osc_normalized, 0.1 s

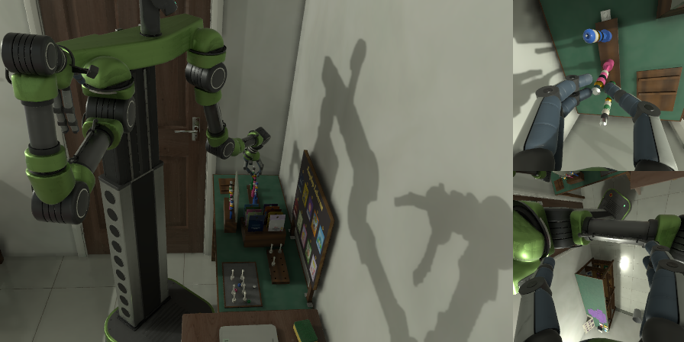R 189 -404 1703, -23 36 -90, 56 -71 -43, 126, tips 0 -75 146, 12 74 147, -12 74 147. L 86 654 890, 22 11 -97, -87 -41 -25, 17, tips 0 17 145, 12 -17 147, -12 -17 147. Base. Camera 1021 -940 2165, -42 71 -56, 83 55 9

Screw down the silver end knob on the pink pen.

[-0.001, 0.003, 0.001, 0.000, 0.000, 0.000, -1.00, 0.000, 0.000, 0.000, 0.000, 0.000, 0.000, 0.000, 0.000, 0.000, 0.006, -0.002, -0.001, 0.001, 0.002, 0.334, 0.73, 0.000, 0.000, 0.000, 0.000, 0.000, 0.000, 0.000, 0.000, 0.000, 0.000, 0.000, 0.000]
